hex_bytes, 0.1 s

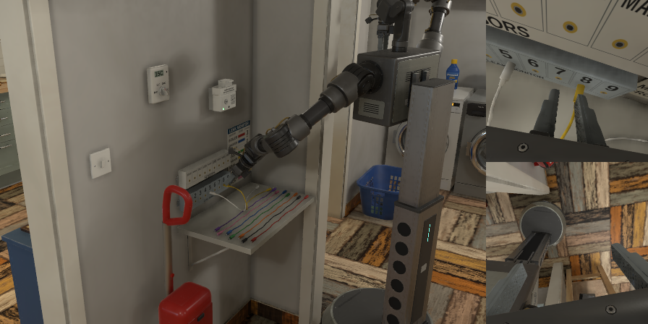R 660 301 2427, 0 100 0, 45 0 90, 110. L -61 840 2103, -58 77 27, 43 0 90, 22. Base. Camera 966, 0 34 94, 100 0 0

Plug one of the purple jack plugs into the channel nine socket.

8008008008008008000007DB75A7E188F7FF751CDE800800800
